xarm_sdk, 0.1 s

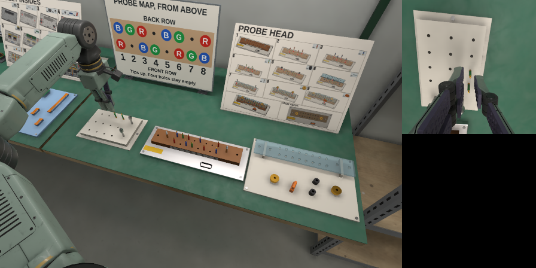R 732 353 85, 0 -1 -100, 100 9 -1, 15. Base. Camera 280 -122 621, 60 20 -77, 30 -95 -1
arm.set_servo_cartesian([731.6, 353.3, 85.3, -179.7, 0.5, 95.1])
arm.set_gripper_position(106)
base.move(0.0, 0.0, 0.0)

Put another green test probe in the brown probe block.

arm.set_servo_cartesian([733.3, 355.2, 72.9, -179.9, 0.1, 95.1])
